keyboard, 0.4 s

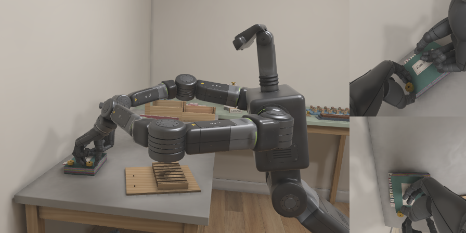R -323 412 1140, -66 33 -68, 22 95 24, 11, tips 15 33 124, 23 61 125, 6 56 124, -10 40 66, -21 39 60. L -288 430 1053, 1 100 0, 98 -1 -18, 31, tips 15 -23 124, 24 -70 126, 6 -70 125, -10 -40 66, -22 -39 60. Base. Camera 477, 1 23 97, 100 -4 0

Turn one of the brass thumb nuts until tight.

R> f1 z10 middle 0 5 0 L> a10 f1 s6 x30 thumb 3 -28 -9 index -1 14 -4 middle -1 12 -4 ring 0 -1 -3 little 0 0 -2
